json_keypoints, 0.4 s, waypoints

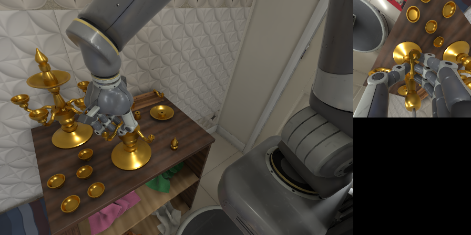R 457 294 198, 16 -4 -99, 83 55 11, 6, tips 0 -15 175, 30 13 178, 0 14 178, -30 15 178. Base. Camera 57 399 571, 59 -50 -63, -59 -80 8
{"arm": {"points": [437.5, 298.6, 316.4, 445.7, 286.5, 196.6, 467.6, 301.1, 199.5], "thumb": [0.0, -15.4, 175.1], "index": [30.3, 13.2, 177.6], "middle": [0.0, 14.4, 177.6], "ring": [-30.3, 15.3, 177.6]}, "base": [0.0, 0.0, 0.000]}

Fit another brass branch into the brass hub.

{"arm": {"points": [436.8, 297.6, 314.0, 447.3, 287.2, 194.5, 463.8, 298.3, 196.6], "thumb": [0.0, 1.8, 167.7], "index": [30.3, 4.0, 174.0], "middle": [0.0, 5.2, 174.1], "ring": [-30.3, 5.4, 173.6]}, "base": [0.1, 0.0, 0.000]}
